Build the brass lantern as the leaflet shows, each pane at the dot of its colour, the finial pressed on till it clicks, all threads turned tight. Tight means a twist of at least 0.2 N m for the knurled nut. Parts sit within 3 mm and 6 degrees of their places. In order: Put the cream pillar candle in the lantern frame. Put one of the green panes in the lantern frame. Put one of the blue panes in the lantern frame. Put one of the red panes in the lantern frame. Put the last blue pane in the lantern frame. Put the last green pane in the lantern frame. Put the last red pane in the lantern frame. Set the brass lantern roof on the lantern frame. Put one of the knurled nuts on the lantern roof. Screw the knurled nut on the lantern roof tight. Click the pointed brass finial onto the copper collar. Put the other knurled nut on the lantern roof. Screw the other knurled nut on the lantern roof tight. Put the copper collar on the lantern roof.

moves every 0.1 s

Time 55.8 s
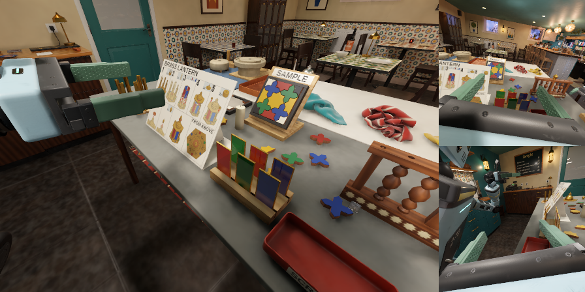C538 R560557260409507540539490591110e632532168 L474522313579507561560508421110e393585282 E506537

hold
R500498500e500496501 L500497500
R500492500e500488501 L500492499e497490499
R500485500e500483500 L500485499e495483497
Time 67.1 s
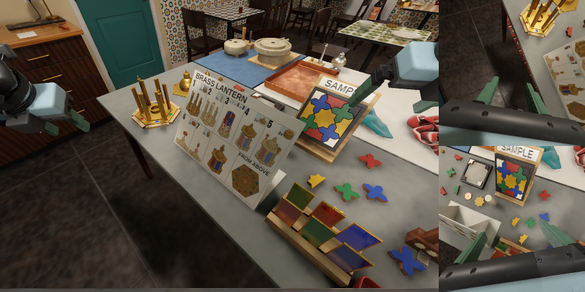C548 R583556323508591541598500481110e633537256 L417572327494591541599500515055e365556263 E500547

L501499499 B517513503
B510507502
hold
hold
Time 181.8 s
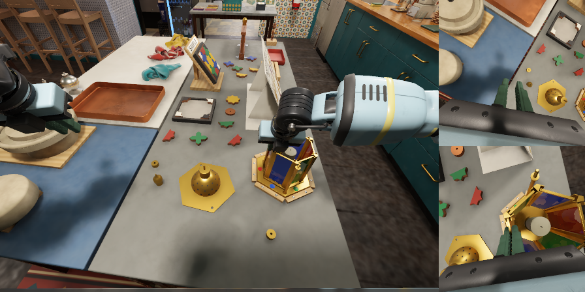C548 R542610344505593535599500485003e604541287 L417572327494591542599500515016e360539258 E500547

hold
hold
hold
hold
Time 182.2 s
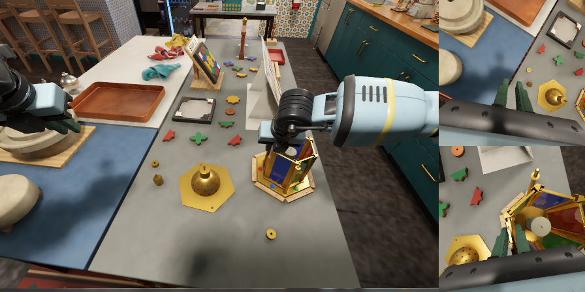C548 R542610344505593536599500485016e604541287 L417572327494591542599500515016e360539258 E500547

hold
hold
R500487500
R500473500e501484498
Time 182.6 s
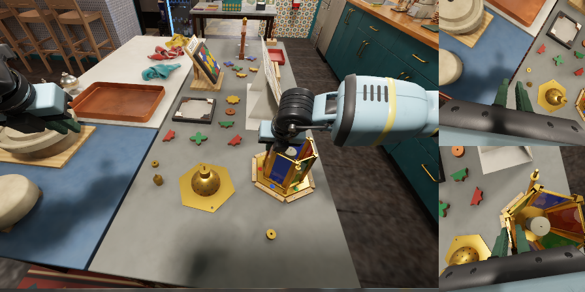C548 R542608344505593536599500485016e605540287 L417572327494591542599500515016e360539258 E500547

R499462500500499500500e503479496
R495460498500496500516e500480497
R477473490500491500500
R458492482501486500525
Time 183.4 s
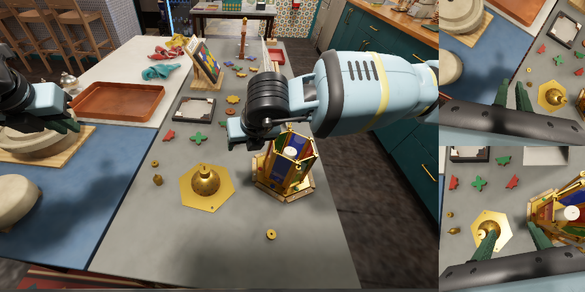C548 R514596333494592538599500516066e591532293 L417572327494591542599500515016e361539258 E500547

R449515477502485501500
R454519479501486501500
R472522488501490500500
R490522496501494500500
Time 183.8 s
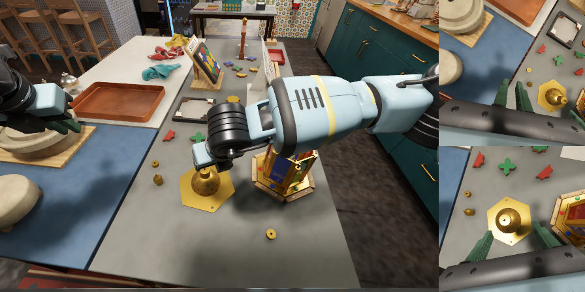C548 R496603325487592538594500534081e578537298 L417572327494591542599500515016e361539258 E500547

R499515499
hold
hold
R500500500
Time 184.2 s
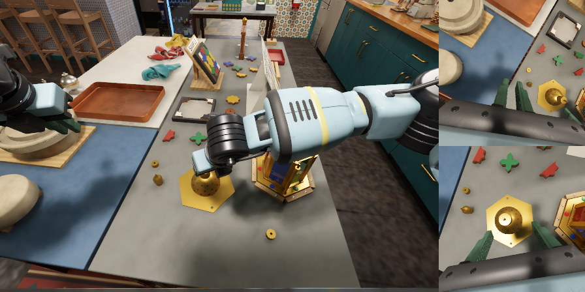C548 R495608325485591538593499537081e578540298 L417572327494591542599500515016e360539258 E500547

R499502501499500500481
R492508504
R485515506500500500485
R486521508500500500500e484511503
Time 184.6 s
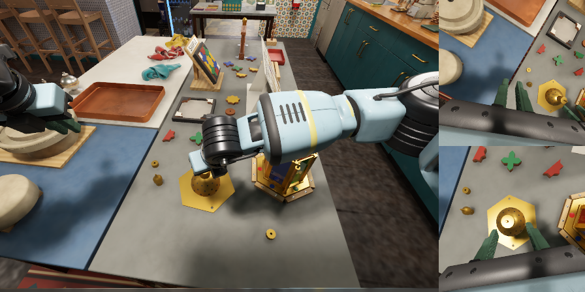C548 R492612327485592537593500537058e574542299 L417572327494591542599500515016e360539258 E500547

R490523510e487511502
R494521509
R497517507
R499511504
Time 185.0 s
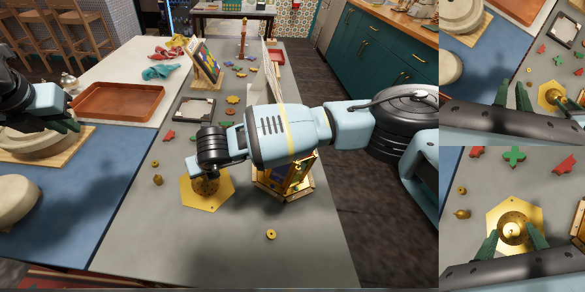C548 R489620330485592537593500537058e570547299 L417572327494591542599500515016e360539258 E500547

hold
hold
R500499499500500500460
R500500500500500500460
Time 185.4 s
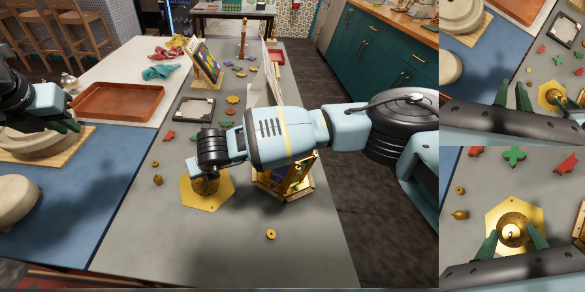C548 R489622331485592537593500537058e569548299 L417572327494591542599500515016e360539258 E500547

R500500500500500500460
R500500500500500500460
R500500500500500500490
R500500500500500500490
R500500500500500500490
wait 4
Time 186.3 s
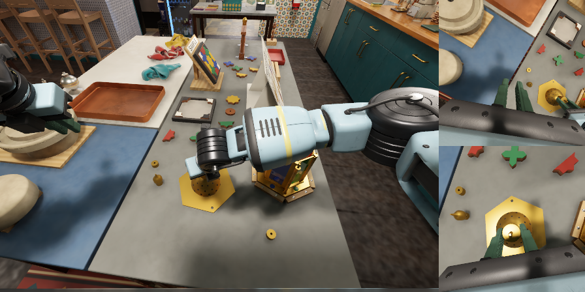C548 R489622331485592537593500537033e569548299 L417572327494591542599500515016e360539258 E500547

R500486500500501500500
R500471500
R502454501500503501500
R507446500500506500500e507469498
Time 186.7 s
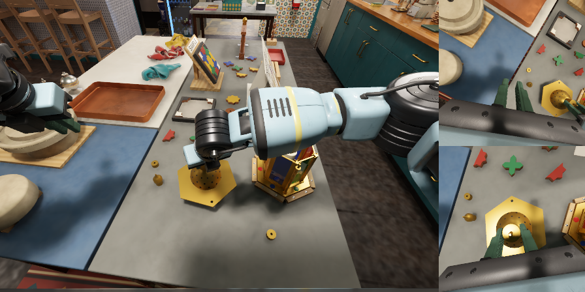C548 R490608331487592537594500533033e571542299 L417572327494591542599500515016e361539258 E500547

R517445502501508500500e515466495
R529449503501509500500e525469492
R537453504501509500500e532472489
R541456504500510500500e534476487
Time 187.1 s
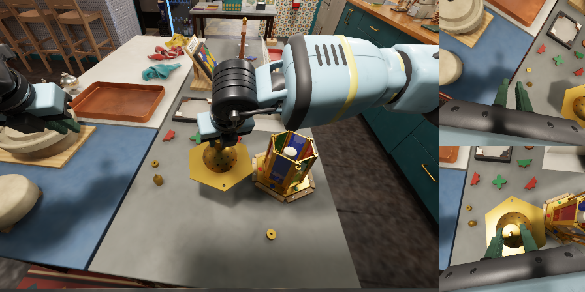C548 R503587332492592539598500521033e580529296 L417572327494591542599500515016e360539258 E500547

R542456505500511500500e533477485
R541459505501511500500
R538470504501511500500
R535484503501511500500
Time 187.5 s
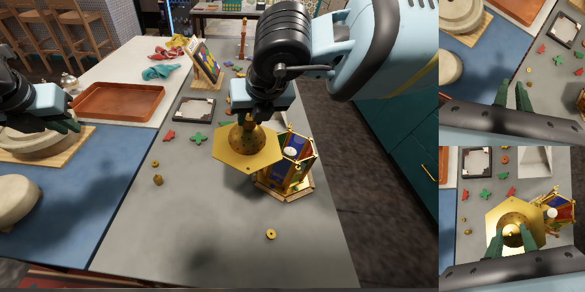C548 R518573333498592540600500506033e593521289 L417572327494591542599500515016e360539258 E500547

R521504502500508500500
R507516501500505500500
R500513500
R499503500
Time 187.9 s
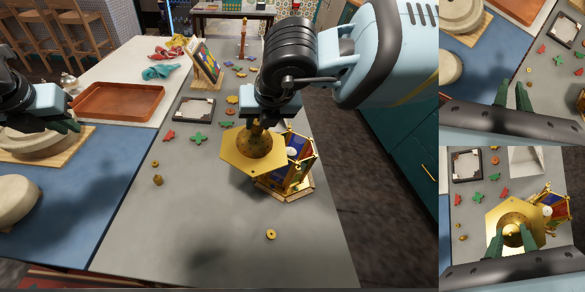C548 R524577333501592540600500498033e597523288 L417572327494591542599500515016e360539258 E500547

hold
hold
R513499503
R525499507
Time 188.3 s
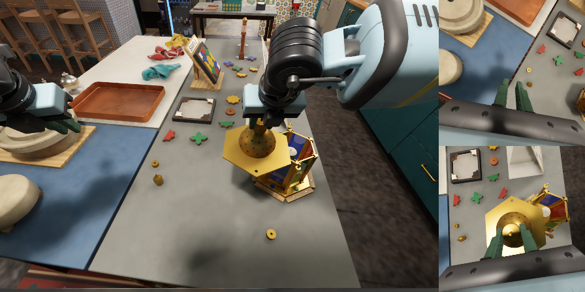C548 R528577334501592540600500498033e599524287 L417572327494591542599500515016e361539258 E500547

R534499509e525503487
R537499510e526503485
R538499510e525503484
R538498510501500499500
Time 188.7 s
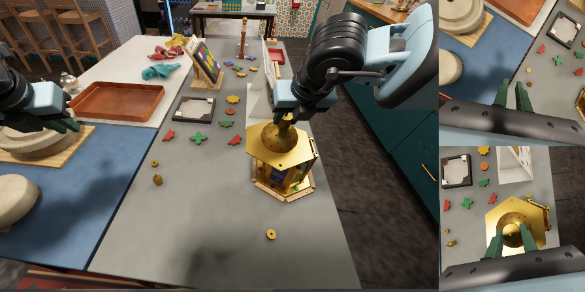C548 R544577338501592540600500498033e610525280 L417571327494591542599500515016e360539258 E500547

R537498510
R535500509
R523504506
R511509503
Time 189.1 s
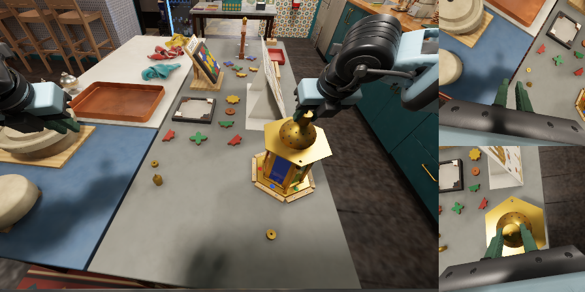C548 R556578341501591541600499498033e618528274 L417572327494591542599500515016e360539258 E500547

R503509501
R501507500
R500503499
hold
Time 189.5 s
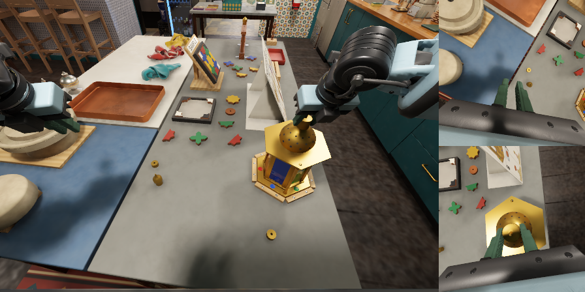C548 R557581341502591541600499498033e619530274 L417572327494591542599500515016e360539258 E500547

hold
hold
R500504500
R500508500
R500506499
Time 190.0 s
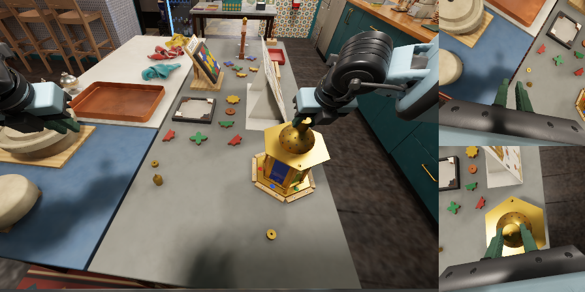C548 R557583341502591541600499498033e619531274 L417572327494591542599500515016e360539258 E500547

hold
hold
R500501500500500499523
hold
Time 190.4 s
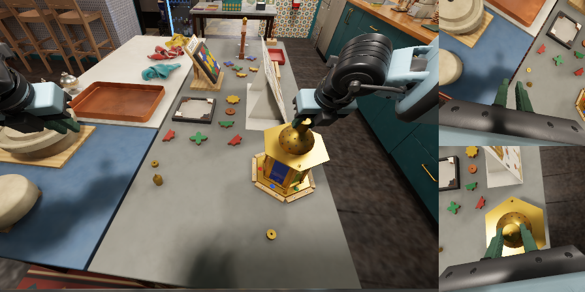C548 R557584341501591541600499498034e619531274 L417572327494591542599500515016e360539258 E500547

hold
hold
hold
hold
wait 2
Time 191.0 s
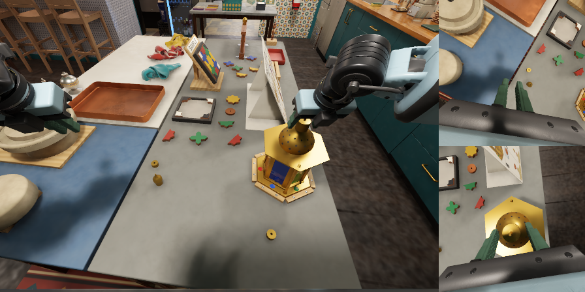C548 R557584341502591541600499498056e618531274 L417572327494591542599500515016e360539258 E500547

R500487494
R499473488e504487493
R499464482498499500500e504482492
R498466476496497500497e504484490
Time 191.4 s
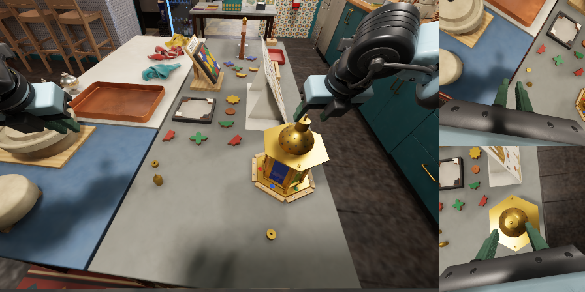C548 R556572335501592539600499499056e620527272 L417572327494591542599500515016e361539258 E500547

R493494468494494499500e505494493
R488527461491492499500e504506498
R486544458490491499500e503513501
R487547459490491498496
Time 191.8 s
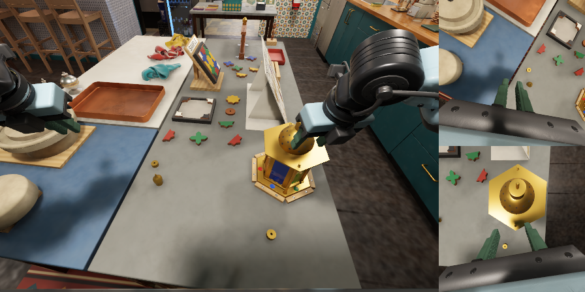C548 R551583318499596527599498512049e621527270 L417572327494591542599500515016e360539258 E500547

R487547459490491498500
R486547459490491498497
R486548458490491498500e493519511
R487547459490491499500e491518511
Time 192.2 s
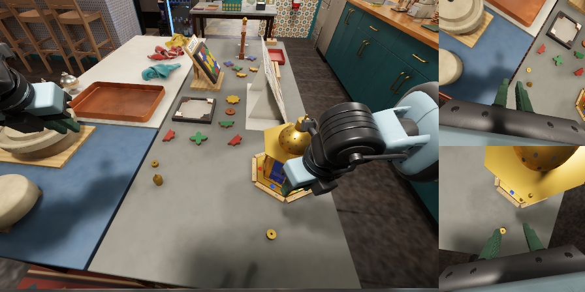C548 R545604300499599512597498526046e619536274 L417572327494591542599500515016e360539258 E500547

R488547461491491499500
R489546465492492499500
R493540478493494499500
R498530492496496499497
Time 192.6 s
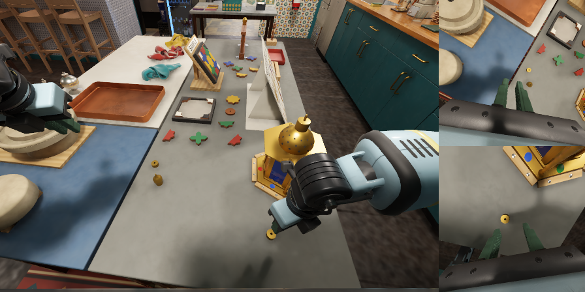C548 R541623288500600501593500536046e615546279 L417572327494591542599500515016e361539258 E500547

R500516499498498499497
hold
R500500500
hold
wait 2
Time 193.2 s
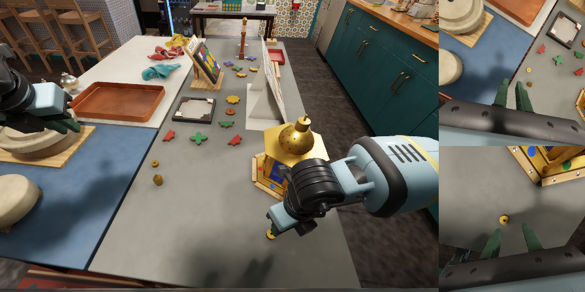C548 R541626288500600500593500537043e614549280 L417572327494591542599500515016e360539258 E500547

R493508499e492502506
R486516499e485507511
R487521499
R493523500
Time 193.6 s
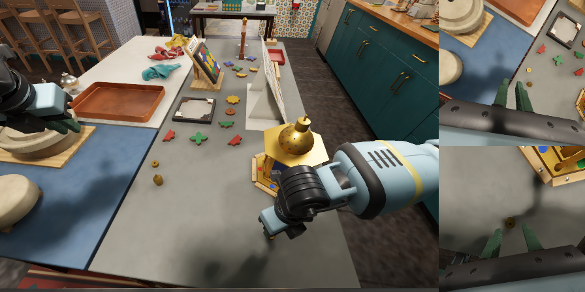C548 R537632288500600500593500537043e609552284 L417572327494591542599500515016e361539258 E500547

R497521500
R499517500
R500510500
hold
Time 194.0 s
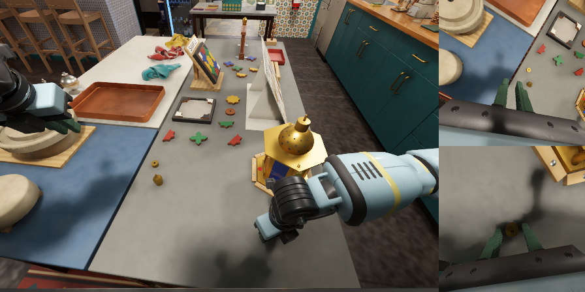C548 R536639288500600500593500537043e607557284 L417572327494591542599500515016e360539258 E500547

R500500500
R500500500500500500460
R500500500500500500460
R500500500500500500460
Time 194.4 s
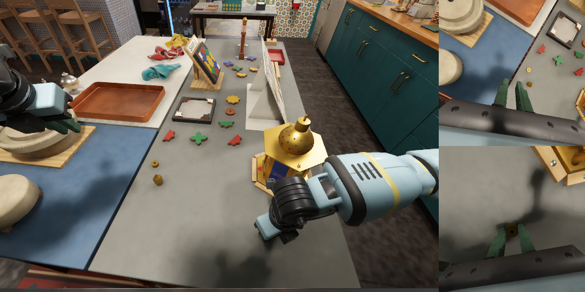C548 R536639288500600500593500537025e607557284 L417572327494591542599500515016e360539258 E500547

hold
hold
hold
R500484500500499500500
R501467502500498500500e505478500
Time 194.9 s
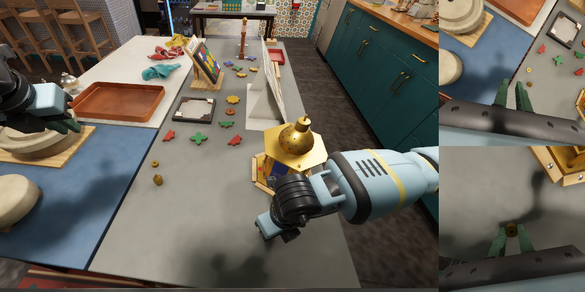C548 R536634288500600500593500538024e608555284 L417572327494591542599500515016e360539258 E500547

R507456511500495500500e511469496
R514451520500492500500e515467490
R520450528500490500500
R523452533500489500500
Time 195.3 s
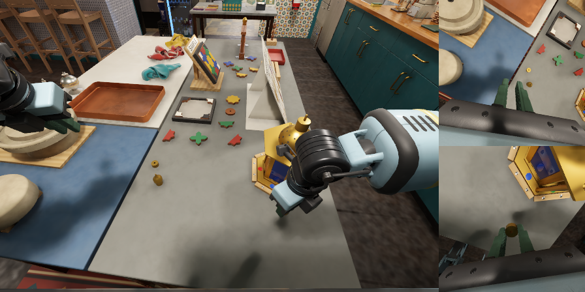C548 R543613297500600500587500549024e614541280 L417572327494591542599500515016e360539258 E500547

R524454534499489499500
R524453534500489499500
R523454535500489500500
R522460532500490500500e503482493
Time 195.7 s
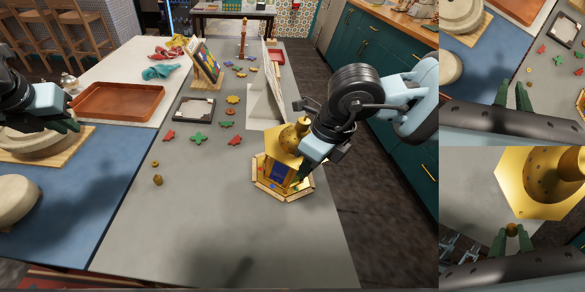C548 R552595310500600500579501562024e620533274 L417572327494591542599500515016e361539258 E500547

R515486521500492499500e502493497
R507511510501494499500e500505501
R502515503500496499500
R500505501
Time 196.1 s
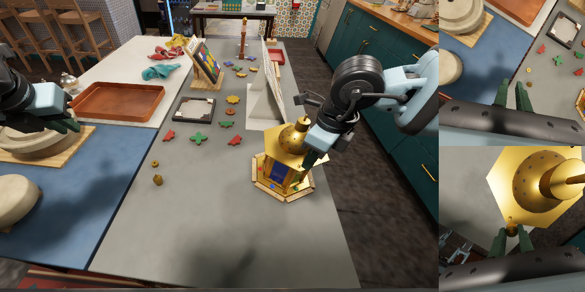C548 R557594316501600499572500569024e620532273 L417572327494591542599500515016e360539258 E500547

R499501499500500500500
hold
R499501501
R496504505
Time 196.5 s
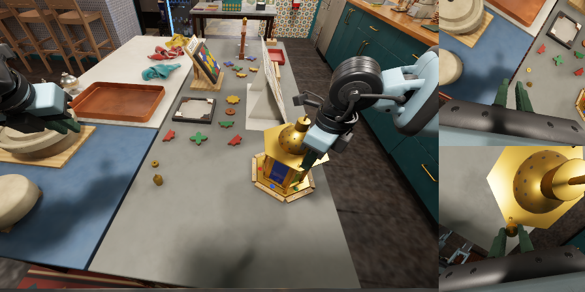C548 R556595317501600500572500569024e619533274 L417572327494591542599500515016e360539258 E500547

R492507508
R493507506
R496507503
R499507501
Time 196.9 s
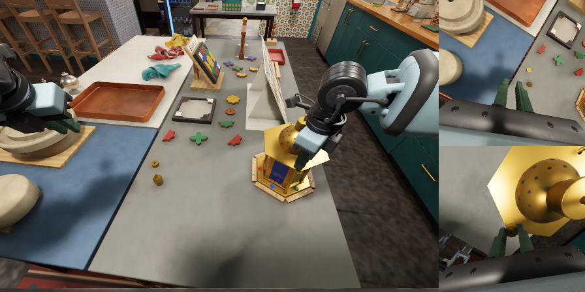C548 R554598319501600500572500569024e617534277 L417572327494591542599500515016e361539258 E500547

R500506500
R500504500
hold
hold
